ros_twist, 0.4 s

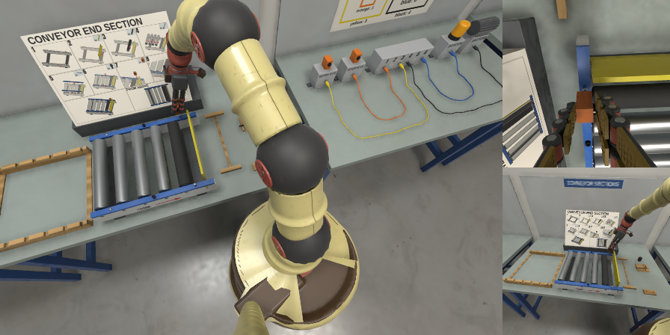R 714 -18 160, 11 29 -95, -93 36 0, 25. Base. Camera 29 152 905, 34 -28 -90, -62 -78 0

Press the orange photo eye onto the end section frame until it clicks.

twist: {linear: {x: 0.000, y: -0.002, z: -0.046}, angular: {x: 0.02, y: -0.01, z: 0.00}}
gripper: {position: 0.015}
cmd_vel: {linear: {x: 0.000, y: 0.000}, angular: {z: 0.000}}
